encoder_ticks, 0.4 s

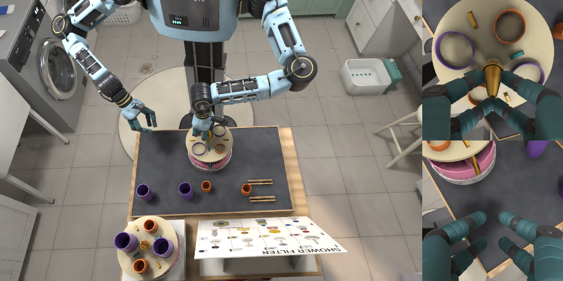R joints 24 61 -49 122 68 -57 68, 404 -138 167, 19 49 -85, 93 -36 0, 14, tips 19 -15 131, 19 15 131, -19 15 131, -19 -15 131. L joints 70 35 -90 109 71 -85 -118, 401 84 176, 0 0 -100, 97 -24 0, 14, tips 19 15 130, 19 -16 130, -19 -4 127, -19 6 128. Torso joints 881. Base. Camera 886 197 1034, -47 -8 -88, -15 99 -1
2326,2745,1487,3437,2818,1399,2824,14,19,-15,131,19,15,131,-19,15,131,-19,-15,131,2848,2443,1023,3292,2854,1081,705,14,19,15,130,19,-16,130,-19,-4,127,-19,6,128,881,0,0,2048

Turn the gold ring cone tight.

2326,2745,1487,3438,2818,1399,2825,14,19,-15,131,19,15,131,-19,15,131,-19,-15,131,2855,2447,1013,3300,2859,1086,587,0,18,-7,120,19,18,110,-19,20,111,-19,-18,112,881,0,0,2048
